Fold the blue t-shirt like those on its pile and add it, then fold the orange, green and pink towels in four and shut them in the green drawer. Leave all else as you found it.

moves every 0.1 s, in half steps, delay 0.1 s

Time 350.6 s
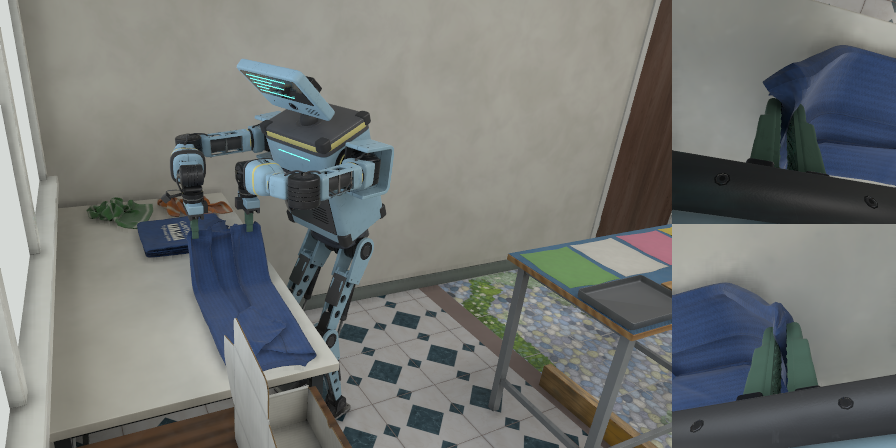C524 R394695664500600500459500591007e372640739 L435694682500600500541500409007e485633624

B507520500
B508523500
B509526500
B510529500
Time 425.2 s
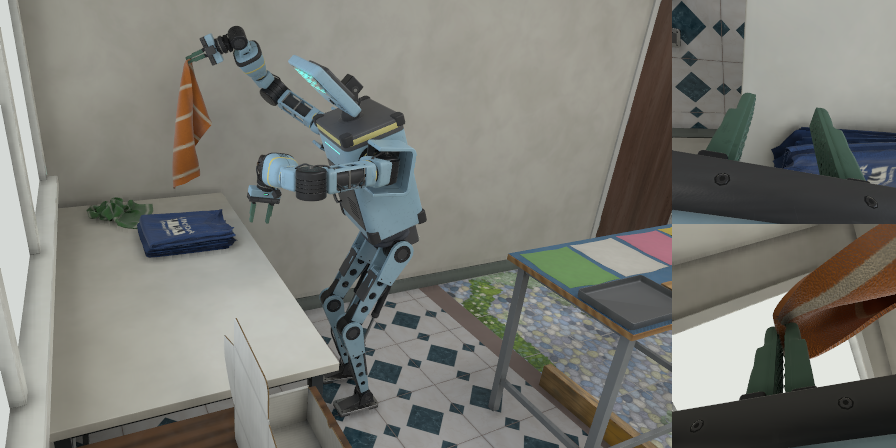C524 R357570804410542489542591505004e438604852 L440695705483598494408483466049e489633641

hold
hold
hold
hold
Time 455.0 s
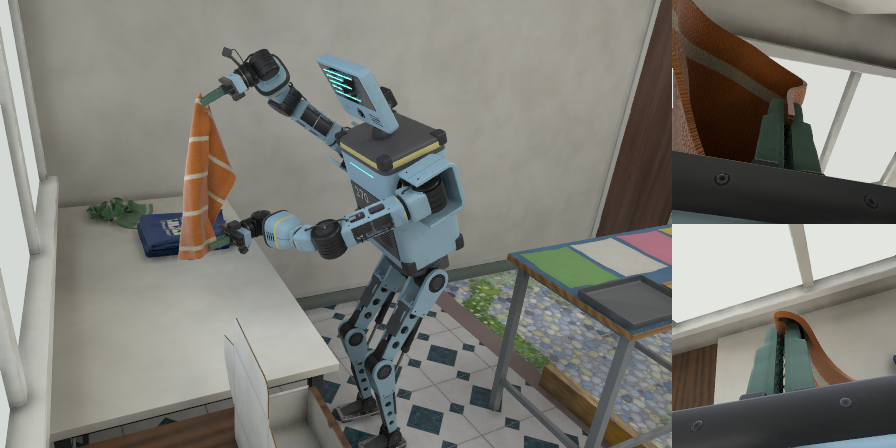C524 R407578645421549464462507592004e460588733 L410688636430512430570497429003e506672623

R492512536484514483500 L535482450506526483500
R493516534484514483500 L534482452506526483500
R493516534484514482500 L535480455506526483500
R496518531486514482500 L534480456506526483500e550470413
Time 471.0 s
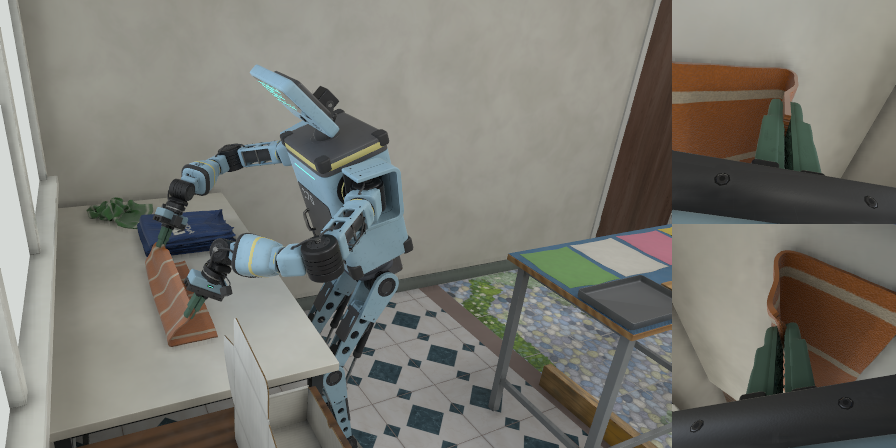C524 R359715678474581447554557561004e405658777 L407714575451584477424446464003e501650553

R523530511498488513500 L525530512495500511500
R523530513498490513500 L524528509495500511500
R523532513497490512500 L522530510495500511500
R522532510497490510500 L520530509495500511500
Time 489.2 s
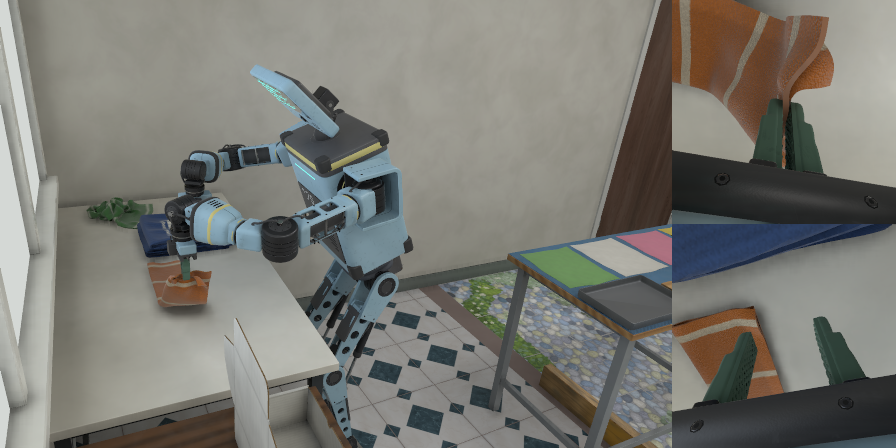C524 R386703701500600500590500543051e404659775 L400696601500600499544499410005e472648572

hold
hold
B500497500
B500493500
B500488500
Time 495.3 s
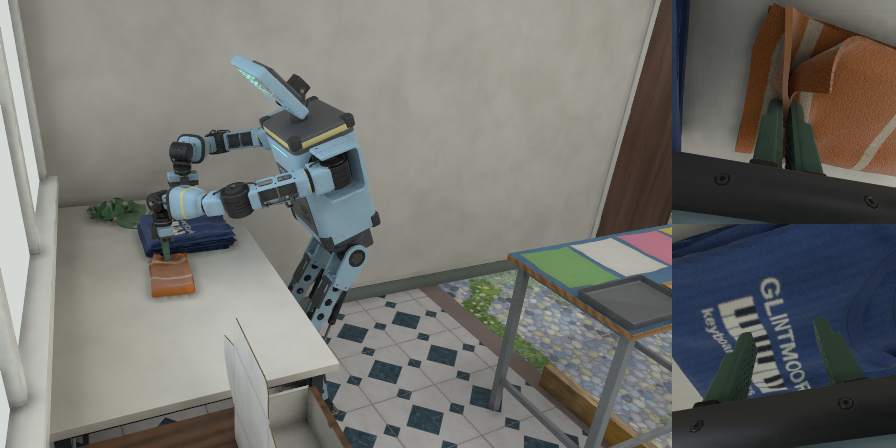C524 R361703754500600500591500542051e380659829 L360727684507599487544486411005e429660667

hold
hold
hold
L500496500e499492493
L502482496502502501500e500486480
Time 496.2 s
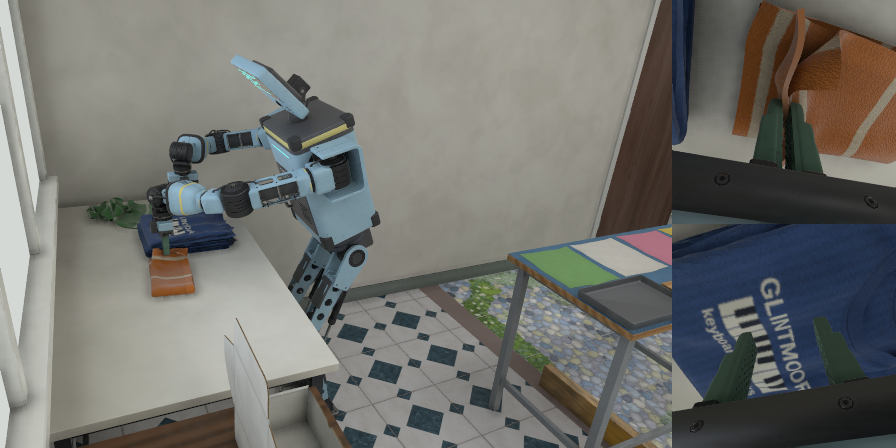C524 R361703754500600500591500542051e380659829 L361719682505599490542489410005e429657660

L512426470505504503500
L514428467505504503500e511464448
L514428465
L516432461504502500500
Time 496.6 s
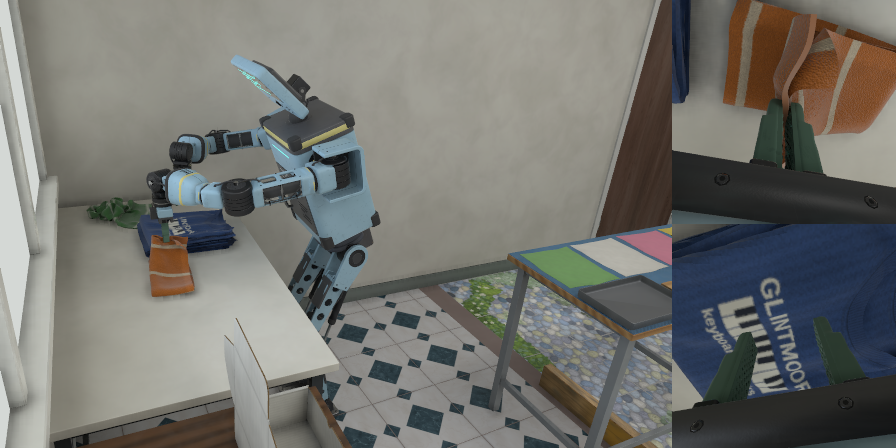C524 R361703754500600500591500542051e380659829 L364703676503600493540492409005e432650648

L517434459506502501500
L519436456505502503500
L520440452505502503500
L522444449
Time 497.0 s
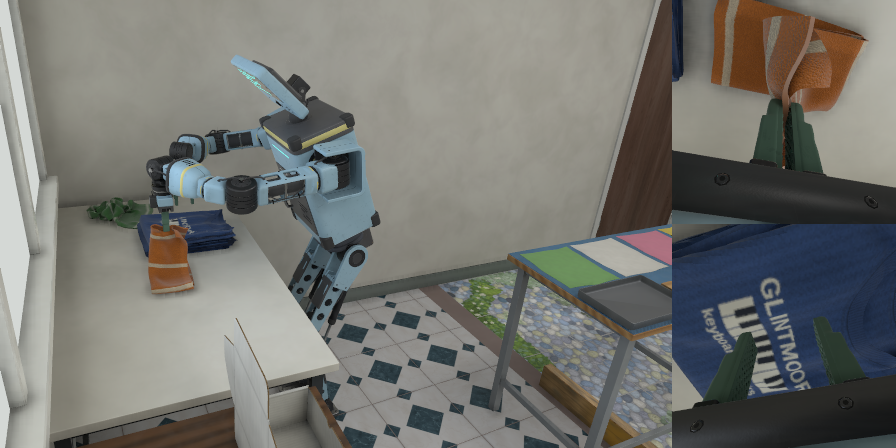C524 R361703754500600500591500542051e380659829 L368689667501600496539496408005e437644638

L523446447504502502500
L524448445504502502500
L522452444504500502500e531474462
L518462453504500502500
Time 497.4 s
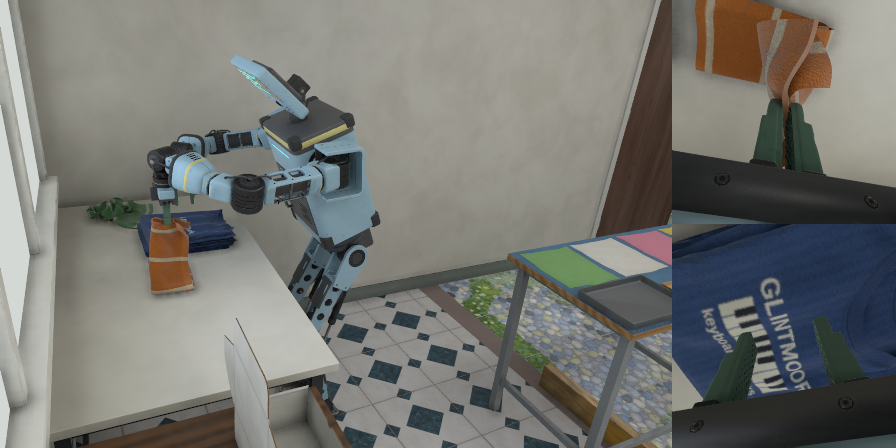C524 R361703754500600500591500542051e380659829 L373677655500600499538499407005e443639629

L514474467
L508486484
L503494495
hold
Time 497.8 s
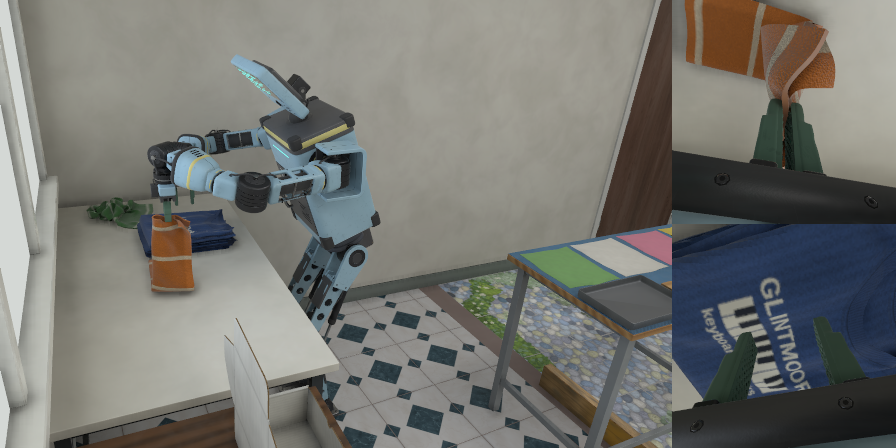C524 R361703754500600500591500542051e380659829 L375672649500600500538500407005e447636624

hold
hold
L495504511
L491510524
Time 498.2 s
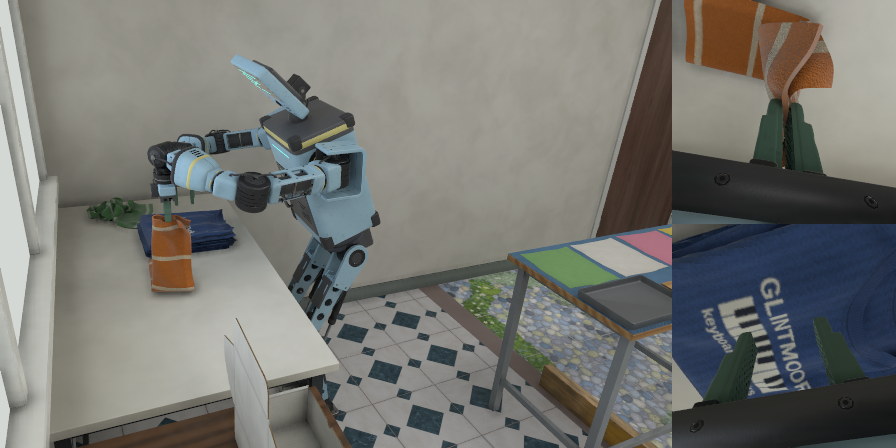C524 R361703754500600500591500542051e380659829 L375672649500600500538500407005e447636624

L485518537
L480522546
L479526550
L481528549
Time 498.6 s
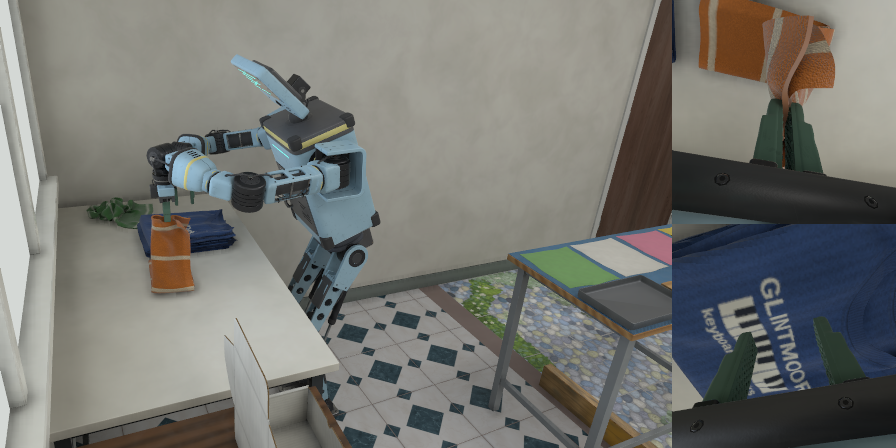C524 R361703754500600500591500542051e380659829 L372676658500600500538500407005e443637628

L482530547
L481532544
L481536544
L483538545e482512529
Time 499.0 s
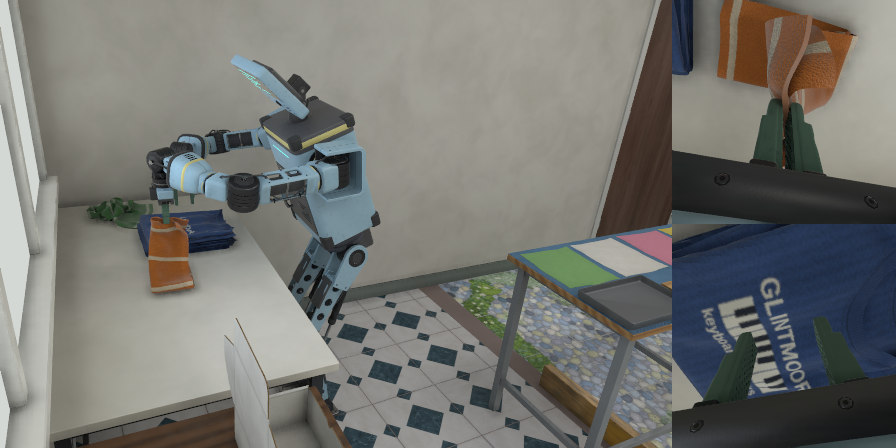C524 R361703754500600500591500542051e380659829 L368683668500600500538500407005e438641635

L485540541
L485540537
L486544538
L487546536
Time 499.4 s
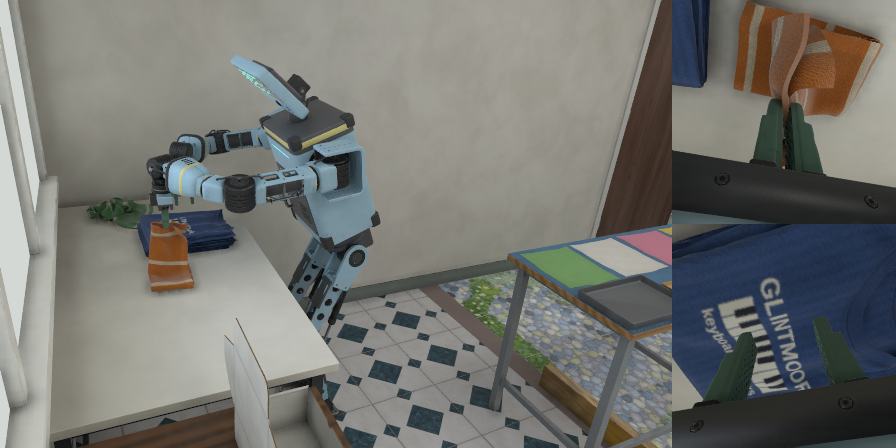C524 R361703754500600500591500542051e380659829 L364692676500600500538500407005e435644642

L488548534
L488548530
L489552528
L491552524498500499500
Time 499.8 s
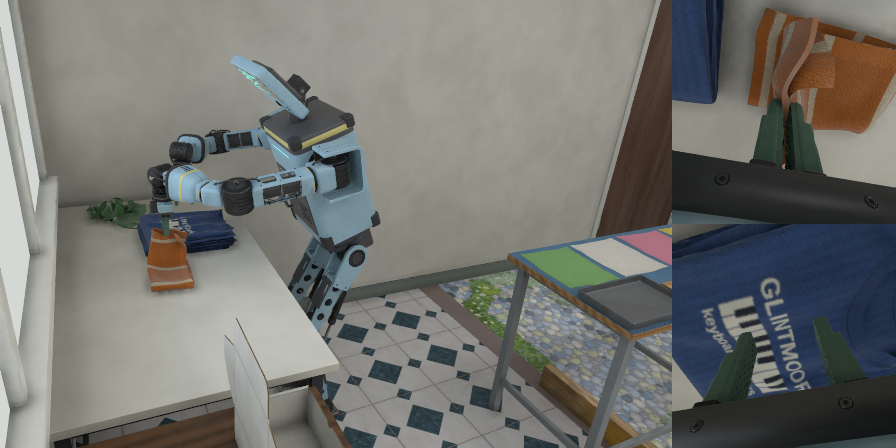C524 R361703754500600500591500542051e380659829 L362702683500600500538500407005e432649648

L493554523496500498500
L492554521496500498500
L494556517495500497500
L496554514495502497500
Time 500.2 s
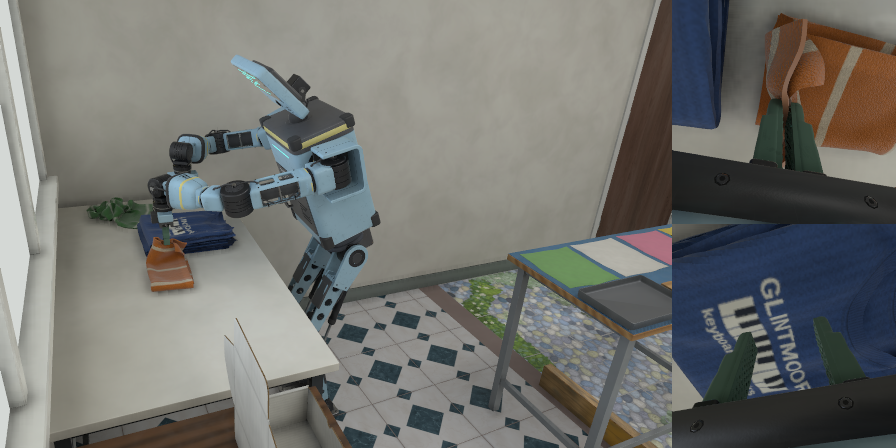C524 R361703754500600500591500542051e380659829 L360714688502600497538497408005e430654656

L498546508495502497500e495512529
L498532504
L499516502
hold
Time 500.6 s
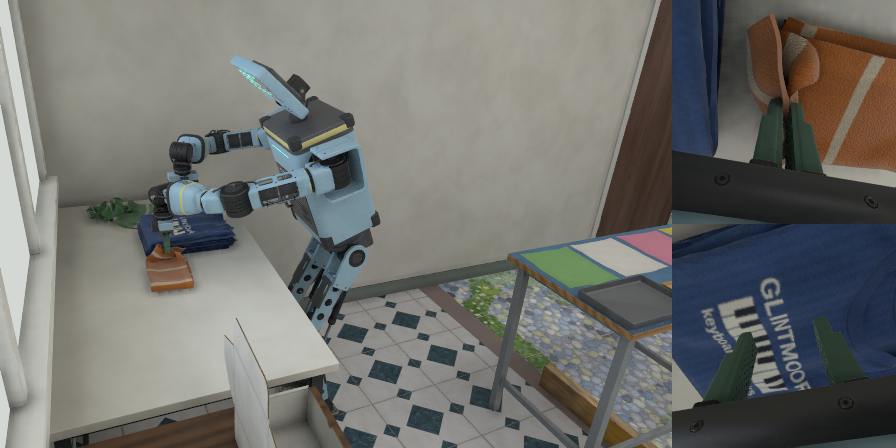C524 R361703754500600500591500542051e380659829 L360723689503600494537493407005e429658663

hold
hold
L503486495
L503468488502500501500
L505448480
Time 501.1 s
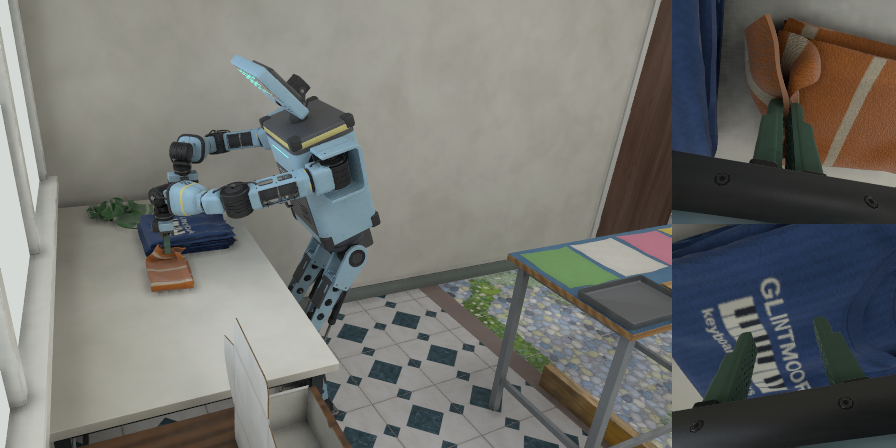C524 R361703754500600500591500542051e380659829 L360722689503600494537493407005e429658662

L509436471504498502500
L512432466505498503500
L514436460505500503500
L516440457504500502500e519470447
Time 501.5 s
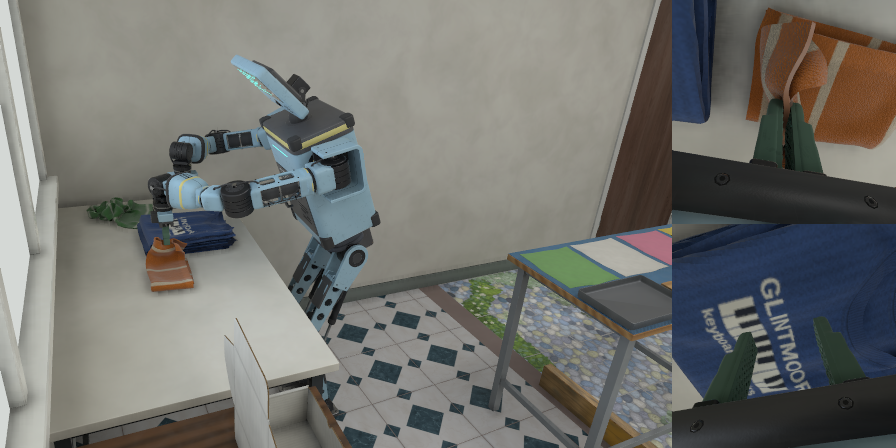C524 R361703754500600500591500542051e380659829 L362709683501600497538496408005e431653652

L518442453504500502500e520470448
L520446450e522474449
L521450446e525478452
L522452444e526478455
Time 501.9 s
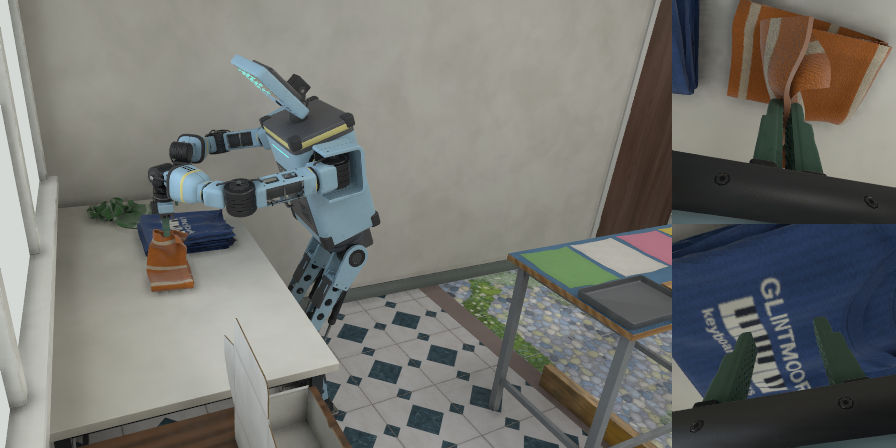C524 R361703754500600500591500542051e380659829 L366697674500600499538499408005e436647640

L523452442502500501500
L526462441
L526462440
L527466438
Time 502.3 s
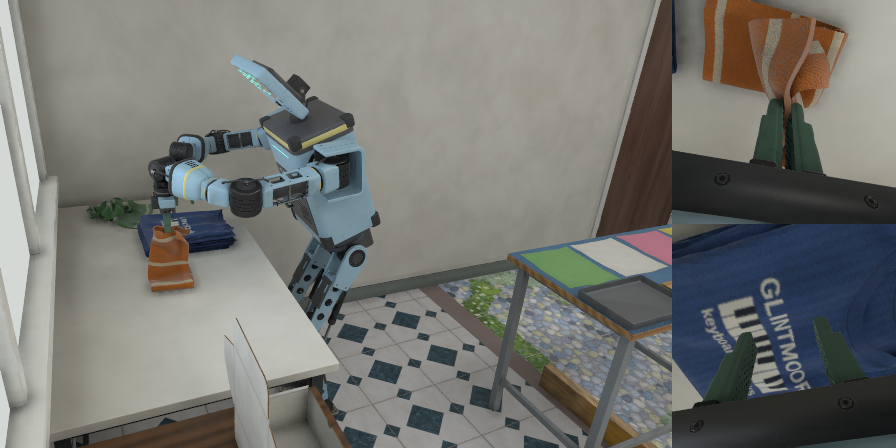C524 R361703754500600500591500542051e380659829 L371687661500600499538500408005e442643631

L528472436
L530480432
L531488430e540490462
L531496430
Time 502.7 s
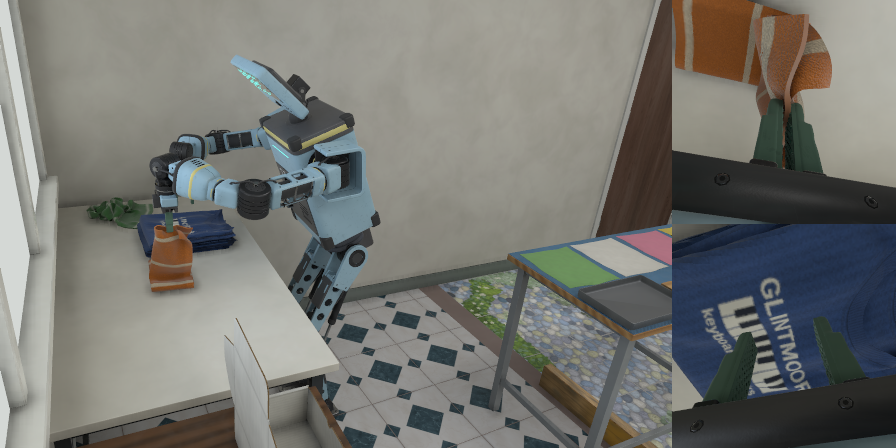C524 R361703754500600500591500542051e380659829 L377681647500600500538500408005e449641622

L531502430
L532512433
L530518437
L524522449
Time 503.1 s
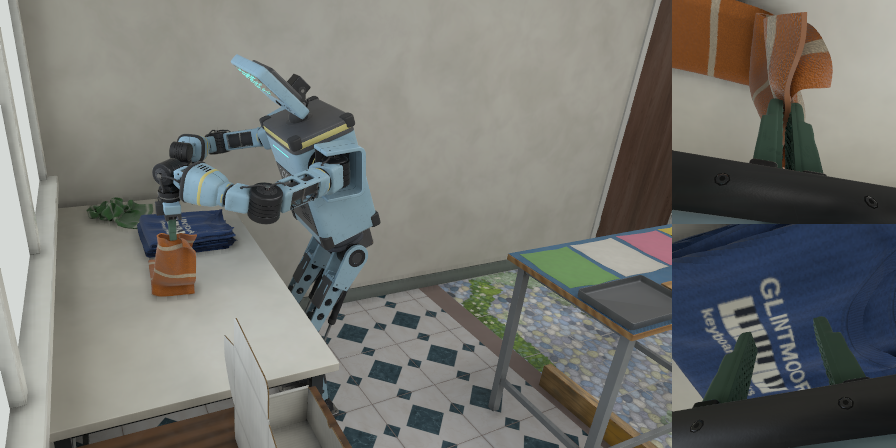C524 R361703754500600500591500542051e380659829 L383681632500600500538500408005e458641615

L514520465
L506512483
L503504495
hold
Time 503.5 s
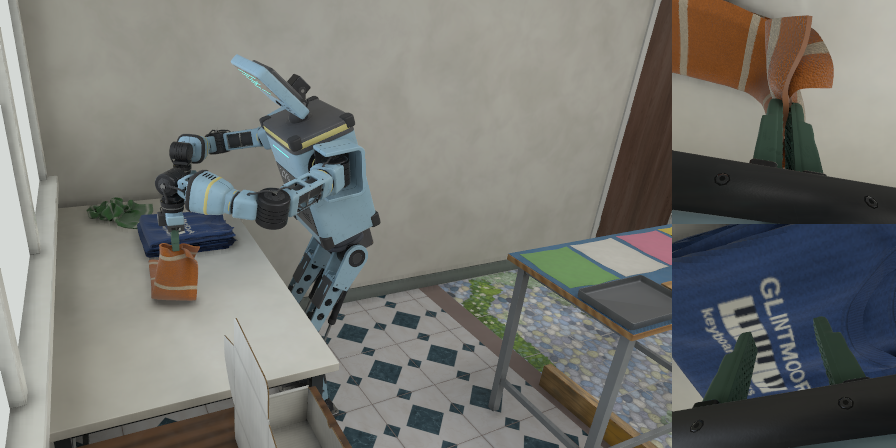C524 R361703754500600500591500542051e380659829 L387685624500600500538500408005e463643611

hold
hold
hold
L495494511
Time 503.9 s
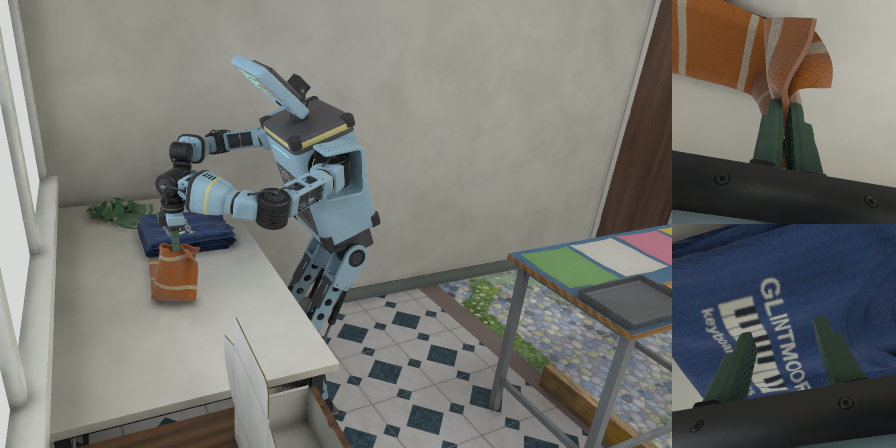C524 R361703754500600500591500542051e380659829 L387685624500600500538500408005e463643611

L489490523
L482486538
L478486547e469488519
L475488552
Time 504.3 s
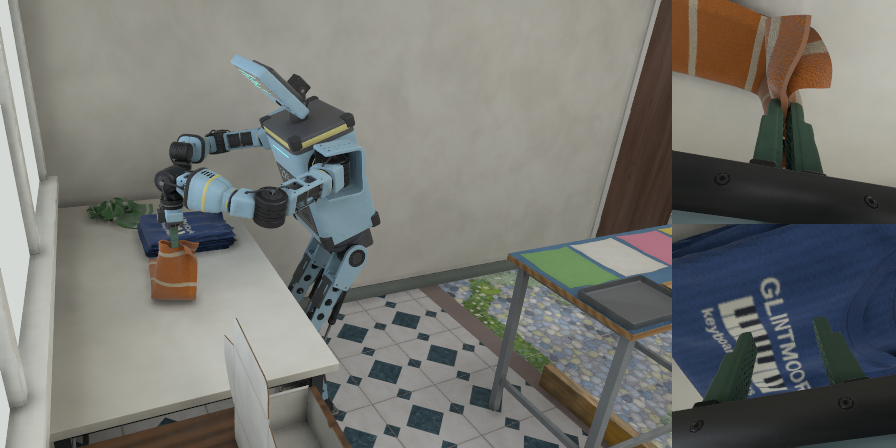C524 R361703754500600500591500542051e380659829 L385684629500600500538500408005e460642613

L476492555
L476494555
L476498555
L476502555
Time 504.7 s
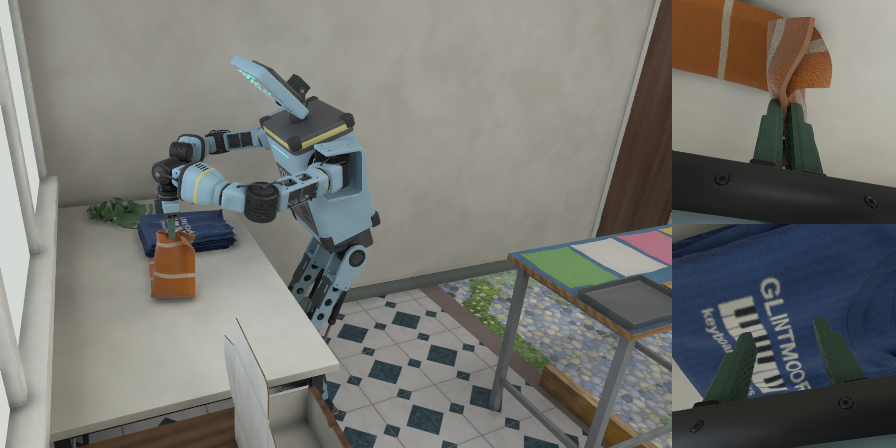C524 R361703754500600500591500542051e380659829 L380682640500600500538500408005e453641618

L476506555
L477512553
L477516553
L480520552e472502531
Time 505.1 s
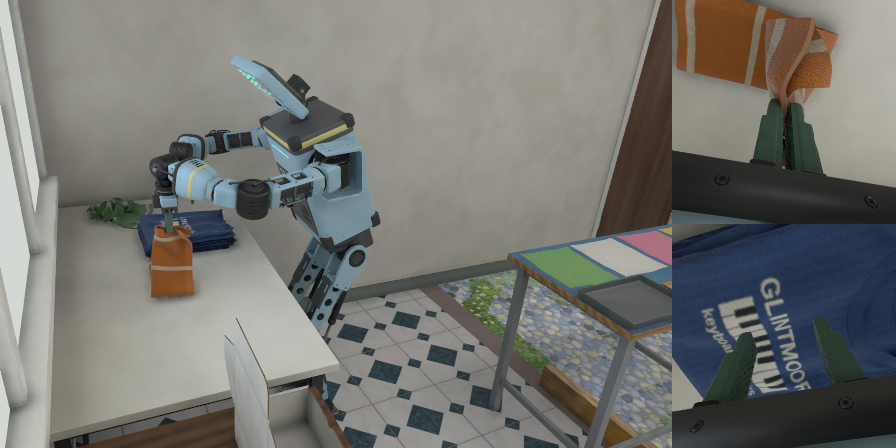C524 R361703754500600500591500542051e380659829 L375683652500600499538500408005e447641625

L480524551
L480526550
L481528549
L484522539
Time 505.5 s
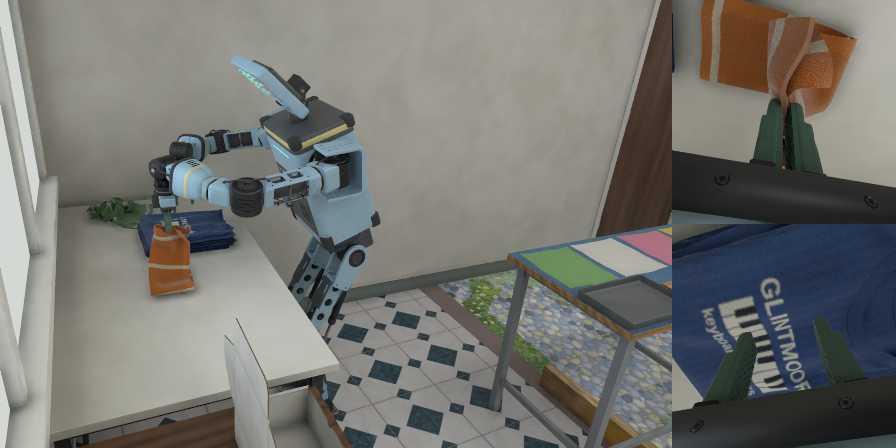C524 R361703754500600500591500542051e380659829 L371688663500600499538499408005e441643632

L489516528
L496510514
L498502504
L500500500
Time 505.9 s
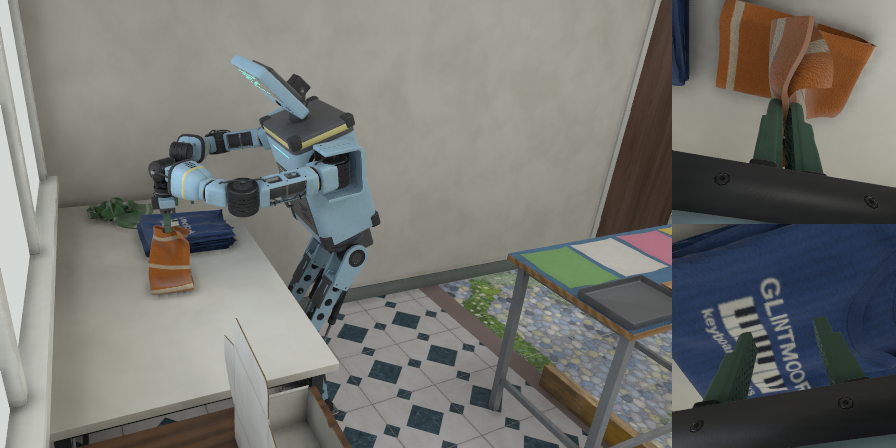C524 R361703754500600500591500542051e380659829 L368692669500600499538499408005e438645636

hold
hold
hold
hold
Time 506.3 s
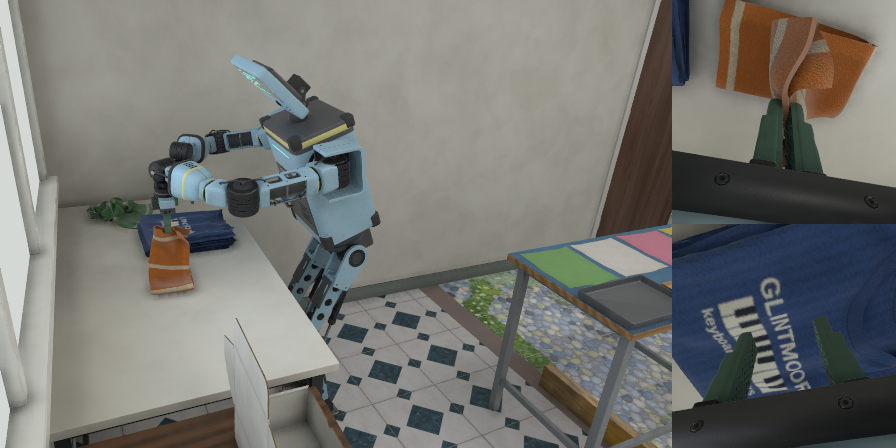C524 R361703754500600500591500542051e380659829 L368692669500600499538499408005e438645636

hold
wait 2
L497508505
L497518512503500499500
L493528519
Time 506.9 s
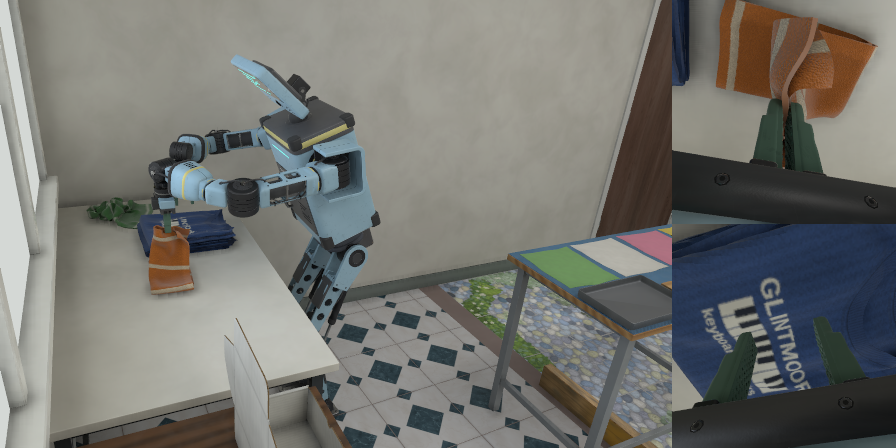C524 R361703754500600500591500542051e380659829 L368692670500600499538500408005e438645636

L491534524
L492540527
L492542527
L491540524
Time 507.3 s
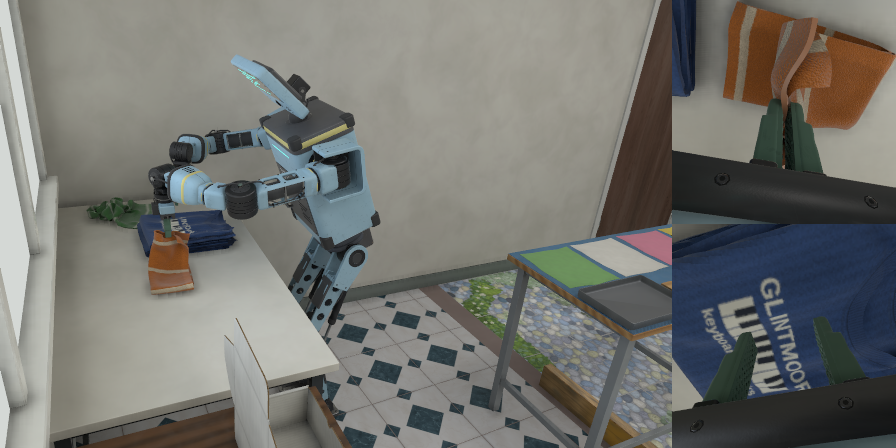C524 R361703754500600500591500542051e380659829 L366699674501600500538500408005e436649640

L490540526502502501500
L491540524
L491542524500500500500e487512527
L492542523496500498500
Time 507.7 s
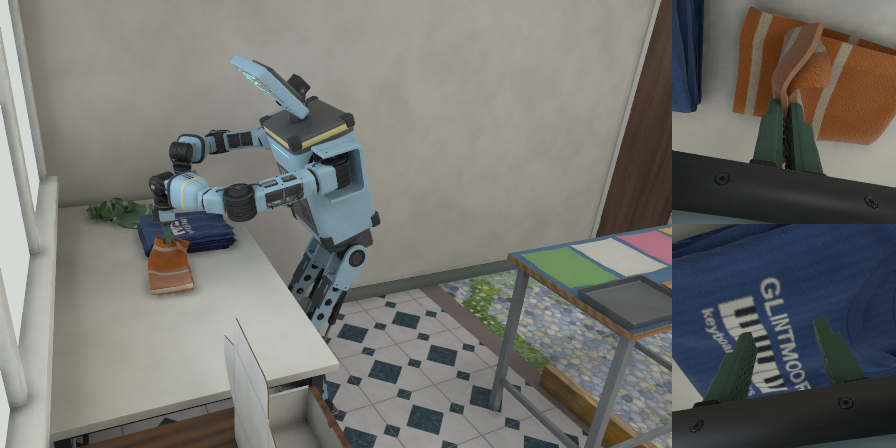C524 R361703754500600500591500542051e380659829 L364708680500600501538500407005e434653646

L492540523496500498500
L492542523496500498500
L492542521495500497500
L492542521494502499500
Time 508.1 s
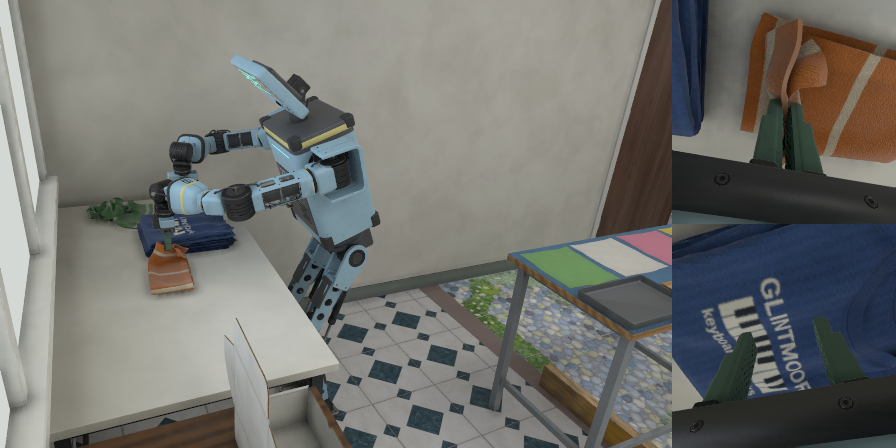C524 R361703754500600500591500542051e380659829 L362717684502600498538497408005e432656653

L493540519494502499500
L495534515495500497500
L495524511
L497512505498500499500
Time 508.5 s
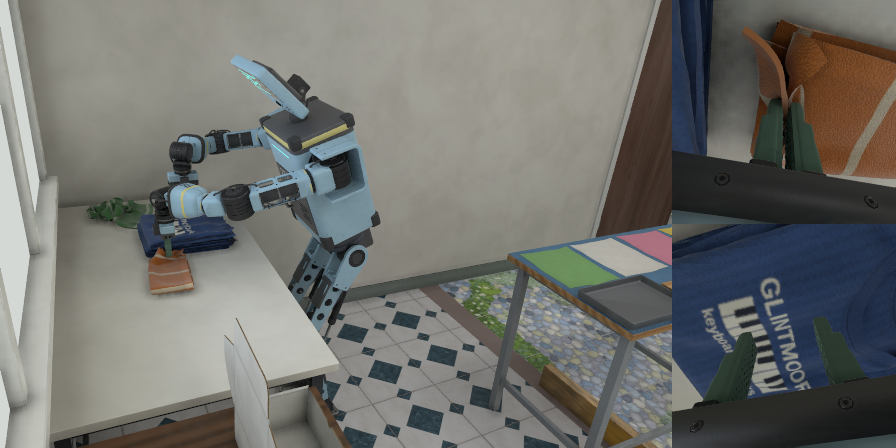C524 R361703754500600500591500542051e380659829 L361726688504600493538492408005e430660662

hold
L500500500
hold
L500500500500500500510
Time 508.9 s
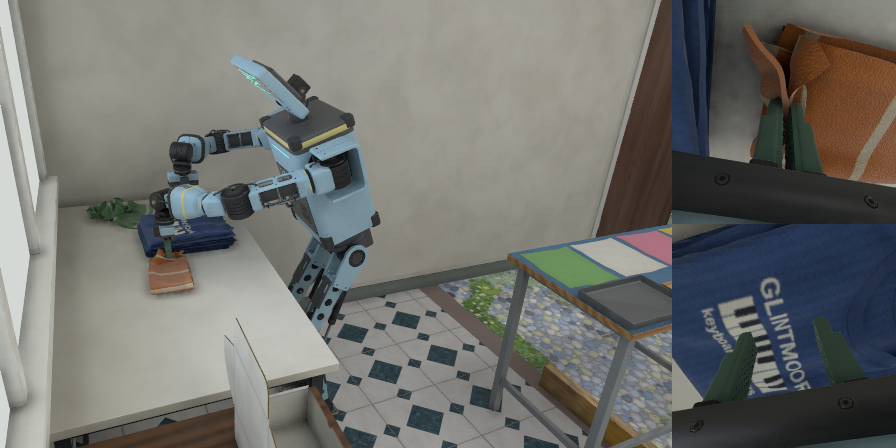C524 R361703754500600500591500542051e380659829 L361727689504600493538492408005e429660664

L500502500500500500503
L498502499500500500511
hold
L500500500499500502519
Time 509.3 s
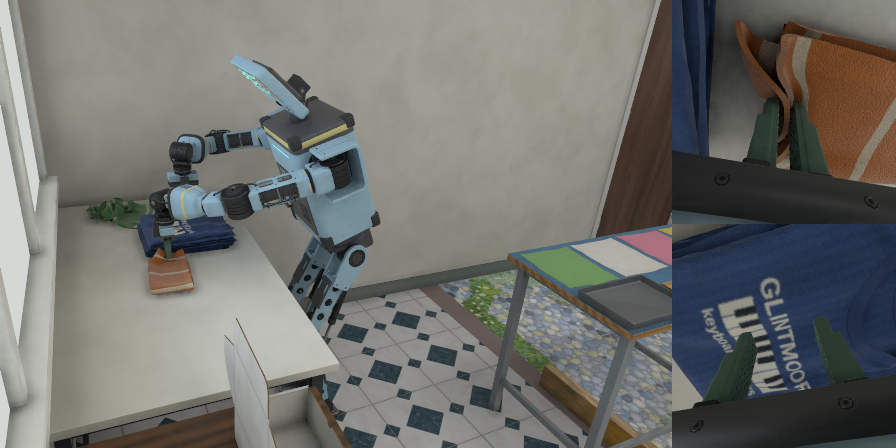C524 R361703754500600500591500542051e380659829 L360727689504600493538492408017e429660665

L500500500
L500500500498500499512
L497498501
L496494503500500500500
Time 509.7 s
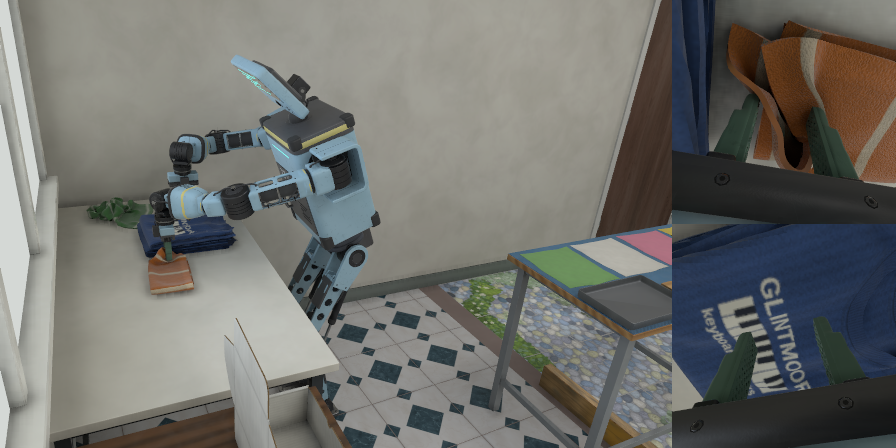C524 R361703754500600500591500542051e380659829 L360727689504600492538491408042e429660665

L497480505502500501500
L500464504504500502493
L507460494505500503500
L517464484507500503491
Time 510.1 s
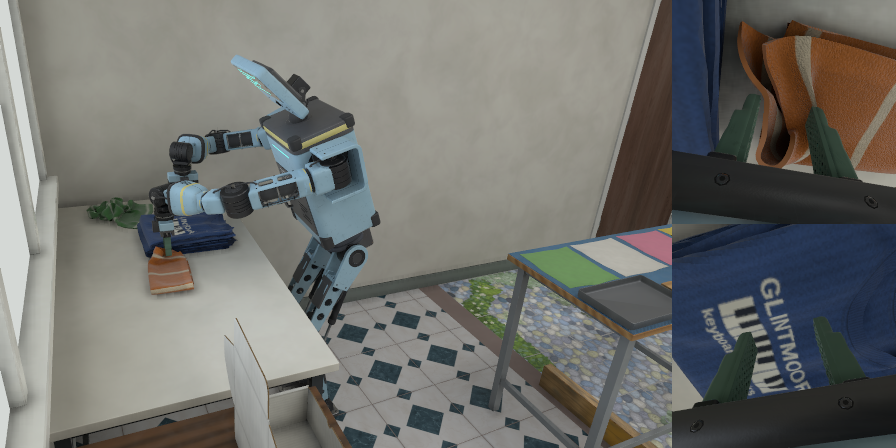C524 R361703754500600500591500542051e380659829 L360722690503600494538493408035e429658664

L523470475507500503500e519490432
L524474474507500503500e521490437
L519480478505500503500
L513484486
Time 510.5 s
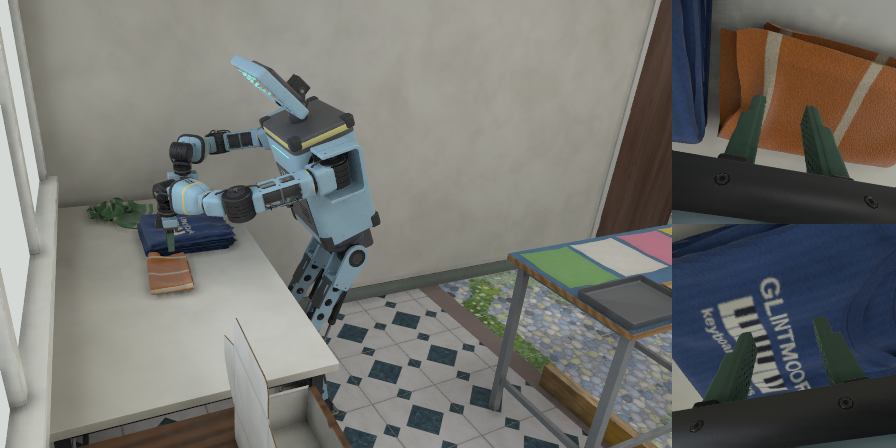C524 R361703754500600500591500542051e380659829 L365716685500600498538499407032e433656650

L508492493503500499500
L502496496502500501497
L500500500500500500500
hold
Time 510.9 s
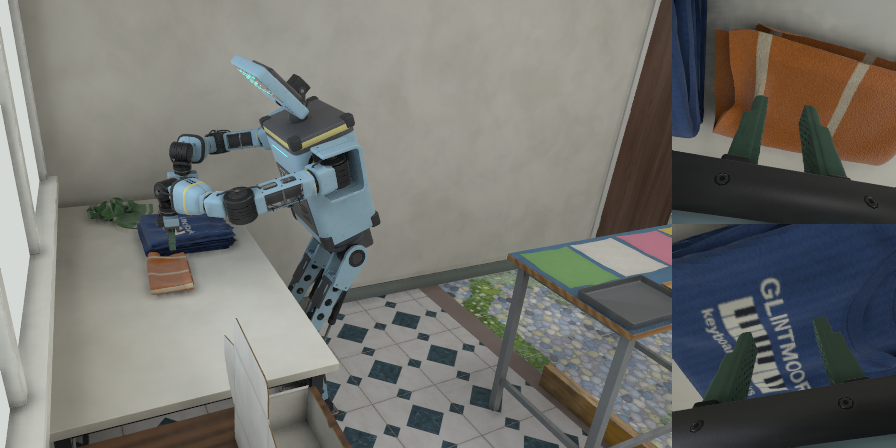C524 R361703754500600500591500542051e380659829 L366714684500600500538500407029e434656646

hold
hold
L498506495500500500503
L494512488500500500508
L493520481
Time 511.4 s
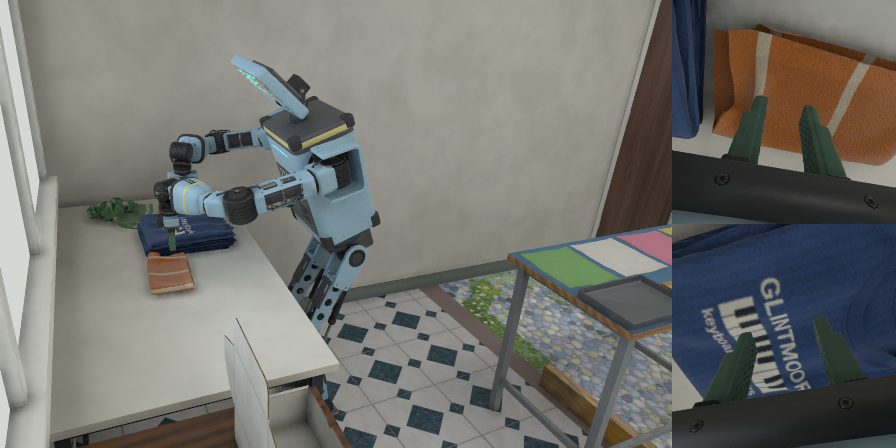C524 R361703754500600500591500542051e380659829 L366715683500600500538500407031e434656647

L491524478500500500505
L490528475
L490530475500500500508
L492532479
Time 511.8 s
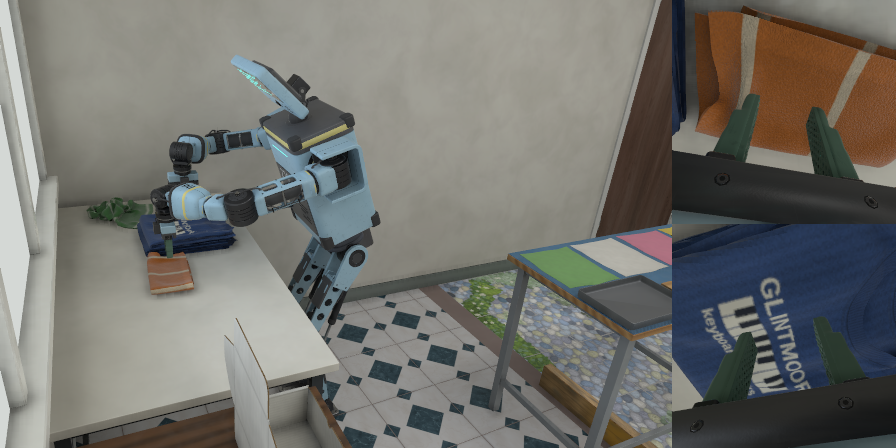C524 R361703754500600500591500542051e380659829 L364719679500600500538500407042e435658647

L494534484
L495536491
L499538497
L500532500
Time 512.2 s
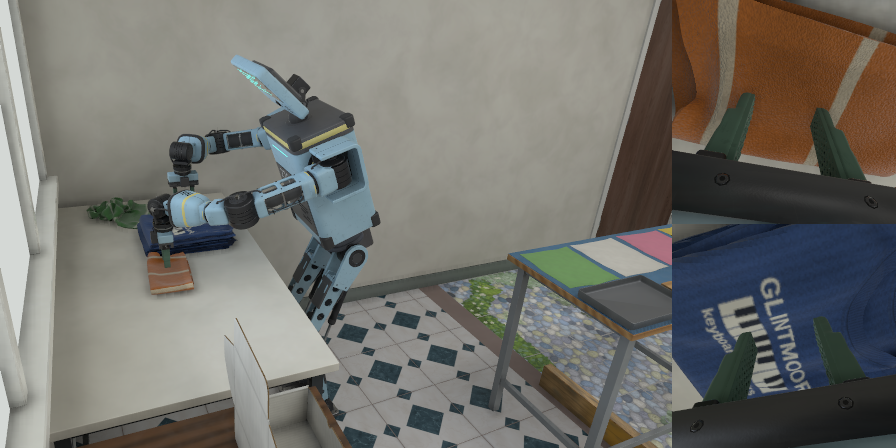C524 R361703754500600500591500542051e380659829 L363727675500600500538500407050e435661649

L500522500
hold
hold
hold
